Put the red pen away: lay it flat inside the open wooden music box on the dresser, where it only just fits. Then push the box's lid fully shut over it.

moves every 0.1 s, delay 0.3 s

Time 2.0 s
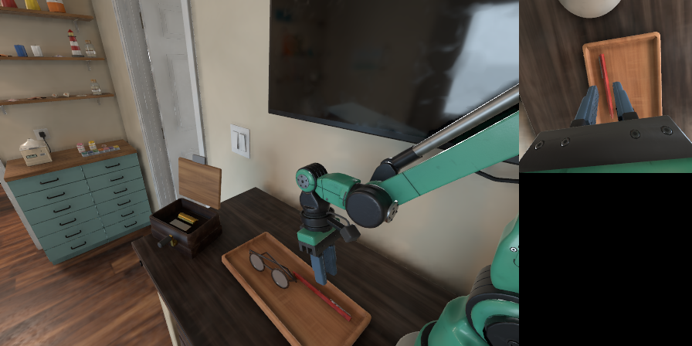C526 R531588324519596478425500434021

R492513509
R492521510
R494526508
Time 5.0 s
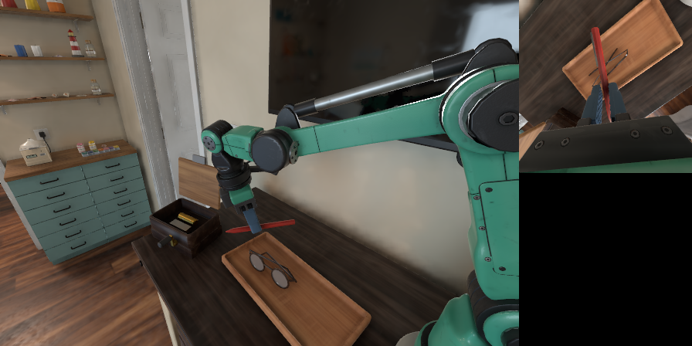C526 R497571339528596508529500404010

R456507516500451501500
R456509516500452501500
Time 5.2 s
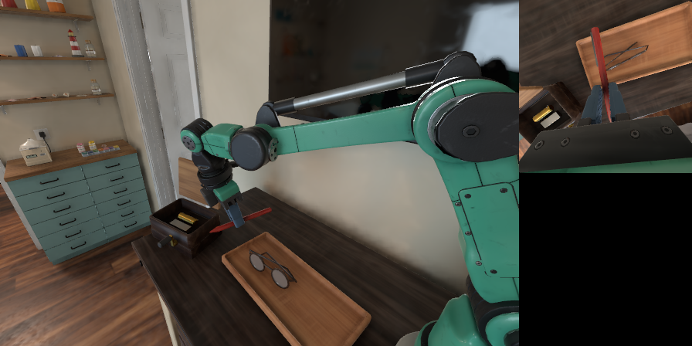C526 R488571342524596517561499420010

R457512516500452501500
R458514515500452501500
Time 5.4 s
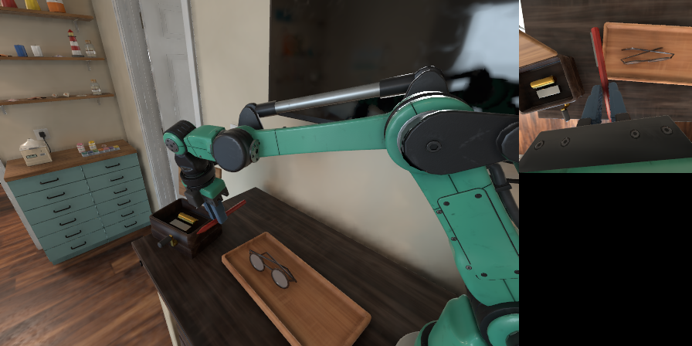C526 R480571345518596523580499440010

R459515515500453501500
R463515514501457501500
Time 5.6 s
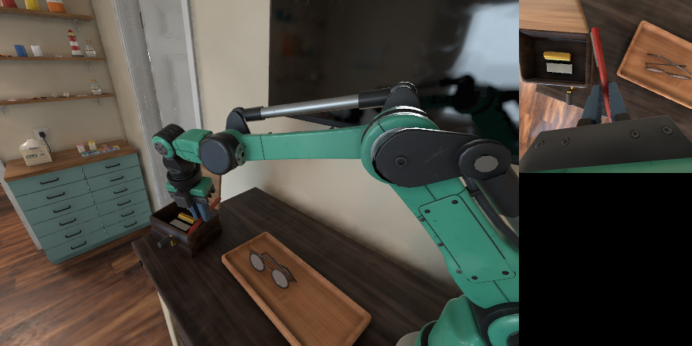C526 R469574349507596528598499479010

R471512511501466501500
R480508507500476500500
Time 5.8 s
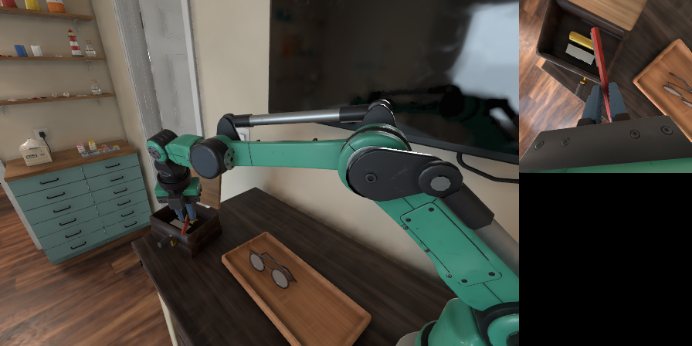C526 R460577352496596528599500514010

R490505504500488500500
hold
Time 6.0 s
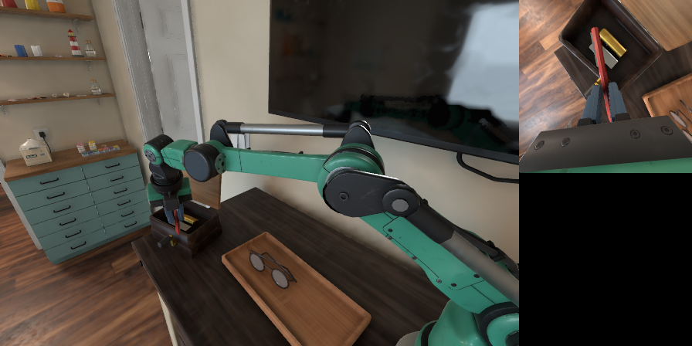C526 R453580355488596527591500542010

hold
R500500500500500500500
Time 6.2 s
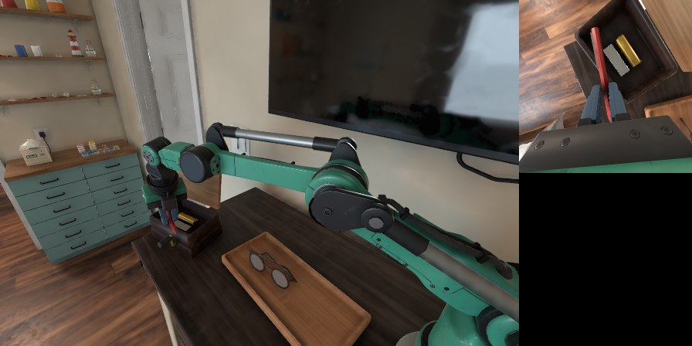C526 R449581356484596524584500555010

R500500501
R502502508
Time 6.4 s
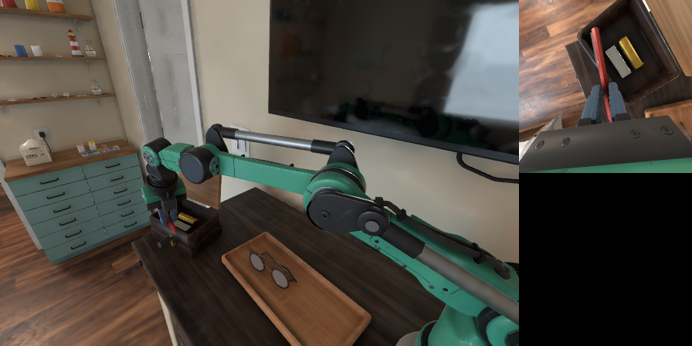C526 R449581356484596525583500556010

R505504517501500501500
R507505523502500502500
R507506524503500502500
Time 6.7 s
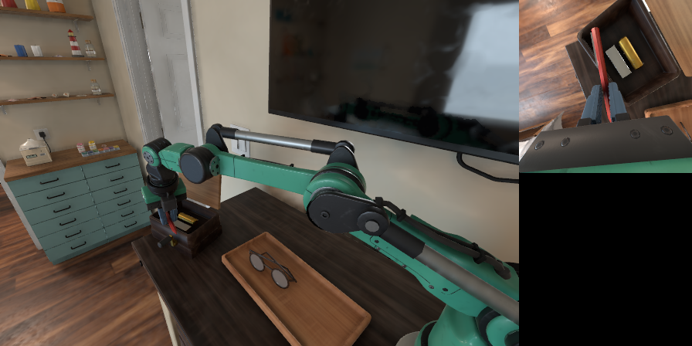C526 R449581356484596525583500556010

R506509518
R503511510500500500500
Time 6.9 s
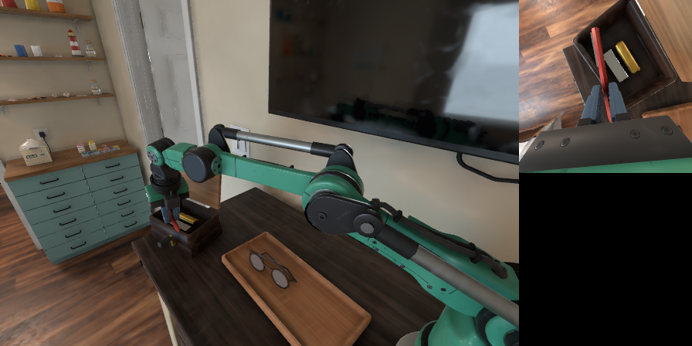C526 R450582359483595525583500556010

R501512504499499499500
R500512500499497499500
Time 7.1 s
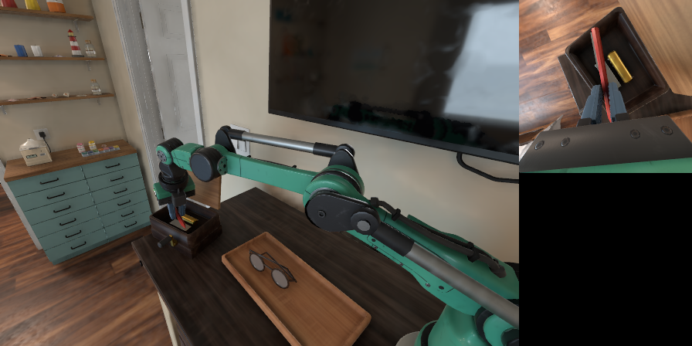C526 R452583364482595527583500556010

R498511497498493499500
R497509495498490499500
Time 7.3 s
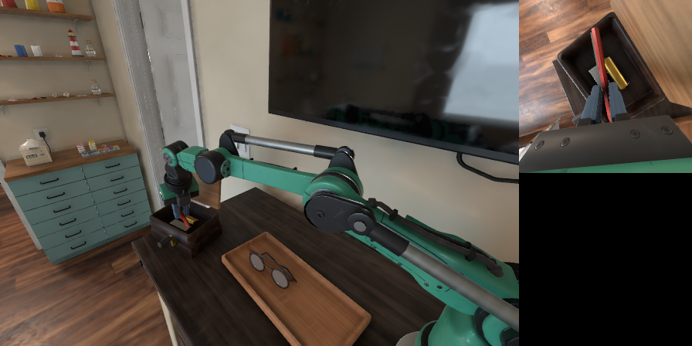C526 R452586367482595527583500556010

R498508496499493499500
R499508498
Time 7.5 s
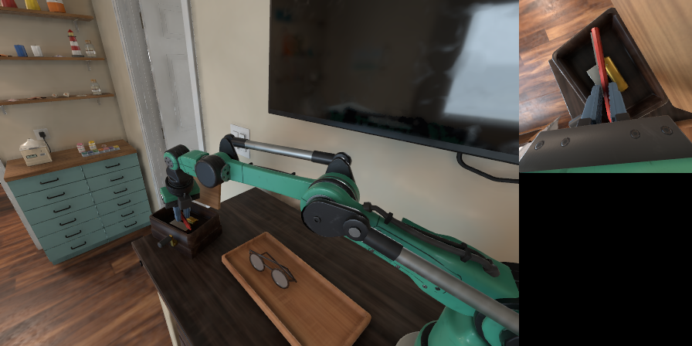C526 R452588367482595526582500557010

R500505499500499500500
R500502500
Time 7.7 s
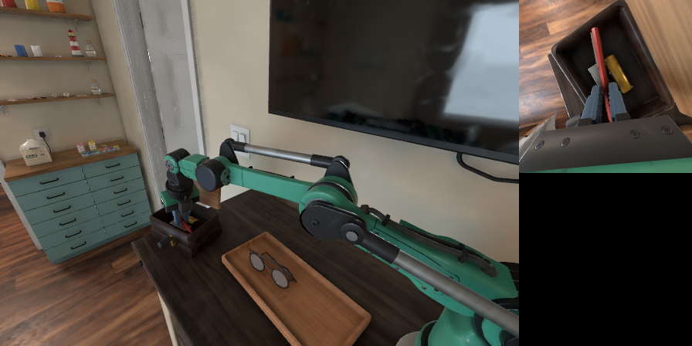C526 R452590366481595523578500563010

hold
hold
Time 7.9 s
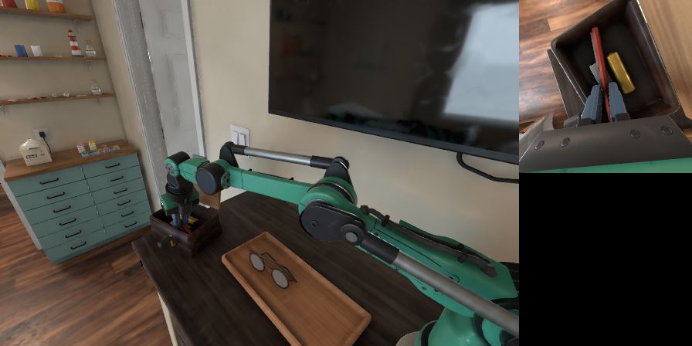C526 R452591366481595523576500565010

R500500500500500500510
R500500500500500500506
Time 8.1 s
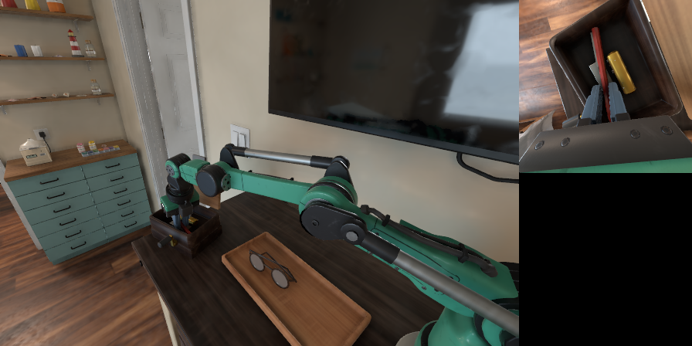C526 R452592365481595523576500565010

hold
hold
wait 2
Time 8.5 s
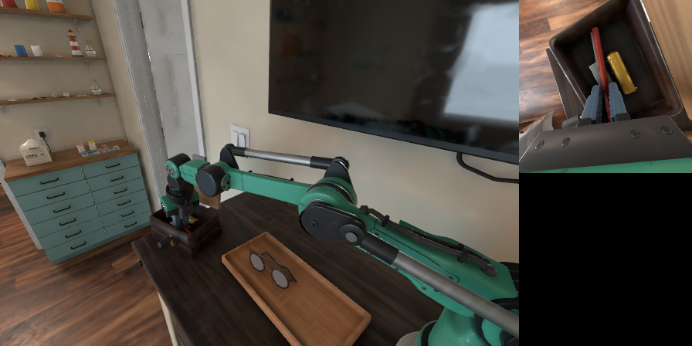C526 R452592365481595523576500565010

R501498500
R503489497
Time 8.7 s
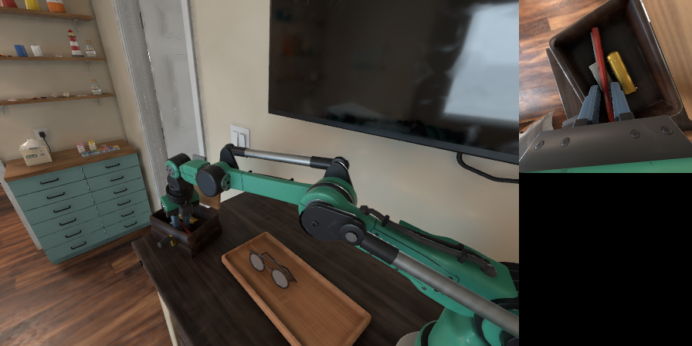C526 R452592365481595523576500565017

R505478496500500500484
R508465498
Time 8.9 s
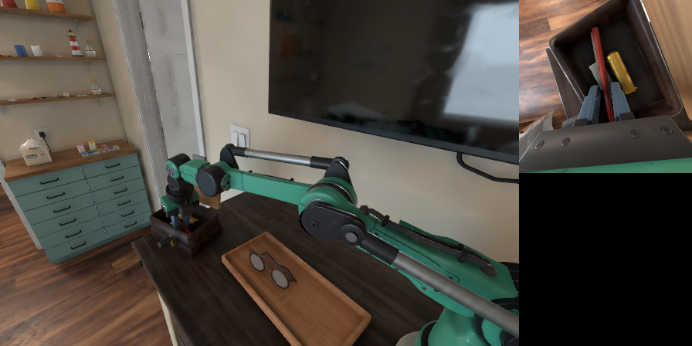C526 R452592365481595523576500565016

R512456502501500501500
R515450508502501503500
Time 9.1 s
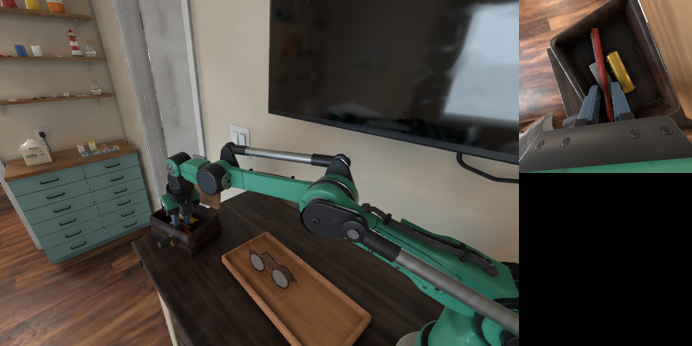C526 R452590365481595523576500565016

R518449515503502504500
R521454522504503504500
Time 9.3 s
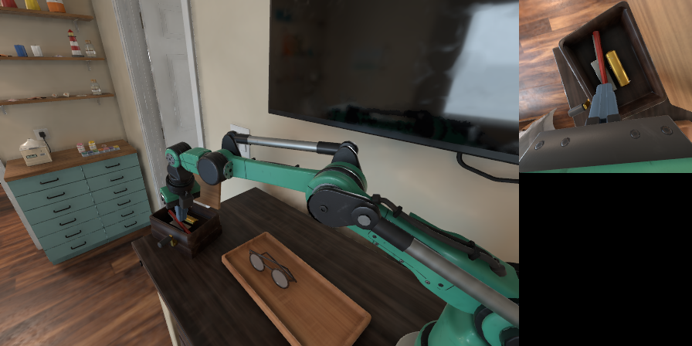C526 R454584364481595523576500565000

R524460529505506504500
R528470536507509503500
